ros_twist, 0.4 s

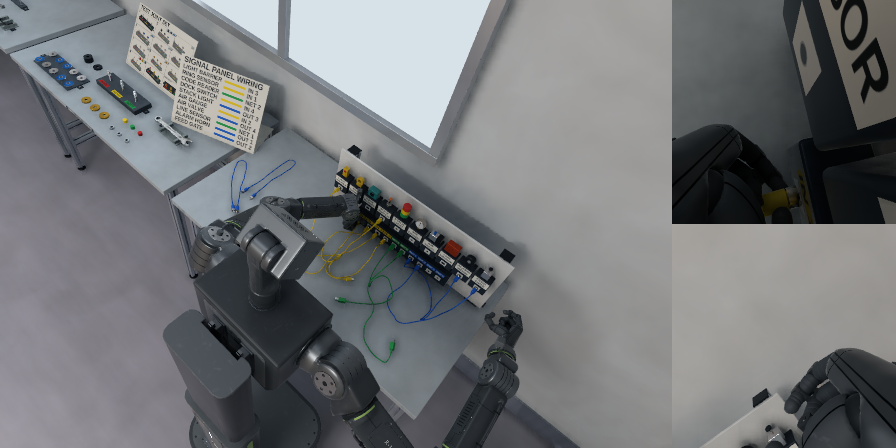R 504 -401 392, 55 79 -26, 82 -57 1, 14, tips 14 21 91, 14 59 92, 5 36 63, -8 34 55, -18 32 50. L 695 155 55, 58 -52 -63, 13 -70 70, 1, tips 10 -31 89, 15 -50 94, 5 -38 52, -8 -36 48, -18 -35 43. Base. Camera -244 -327 1390, 51 33 -79, 66 -74 13

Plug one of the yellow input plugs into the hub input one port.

right_twist: {linear: {x: 0.003, y: 0.001, z: -0.001}, angular: {x: 0.00, y: 0.00, z: 0.00}}
right_gripper: {position: 0.014}
right_thumb: {thumb_x: 0.000, thumb_y: 0.000, thumb_z: 0.000}
right_index: {index_x: 0.000, index_y: 0.000, index_z: 0.000}
right_middle: {middle_x: 0.000, middle_y: 0.000, middle_z: 0.000}
right_ring: {ring_x: 0.000, ring_y: 0.000, ring_z: 0.000}
right_little: {little_x: 0.000, little_y: 0.000, little_z: 0.000}
left_twist: {linear: {x: -0.008, y: 0.002, z: -0.009}, angular: {x: 0.00, y: 0.00, z: 0.00}}
left_gripper: {position: 0.012}
left_thumb: {thumb_x: -0.001, thumb_y: 0.040, thumb_z: 0.013}
left_index: {index_x: -0.006, index_y: -0.045, index_z: 0.016}
left_middle: {middle_x: 0.000, middle_y: 0.004, middle_z: 0.015}
left_ring: {ring_x: 0.000, ring_y: 0.001, ring_z: 0.012}
left_little: {little_x: -0.001, little_y: 0.003, little_z: 0.007}
cmd_vel: {linear: {x: 0.001, y: 0.000}, angular: {z: 0.000}}
